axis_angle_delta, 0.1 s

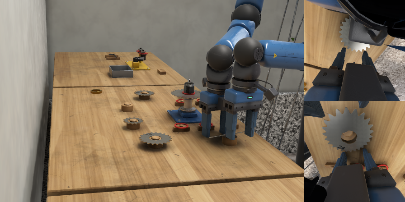R 385 189 13, 0 0 -100, 97 23 0, 52. L 357 300 47, 0 0 -100, -97 -23 0, 52. Base. Camera 836 1271 430, -22 -94 -27, -97 22 3

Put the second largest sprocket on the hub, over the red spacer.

right position: 0.0 0.4 0.0
left position: 0.1 -0.4 0.0
base: 0.0 0.0 0.0
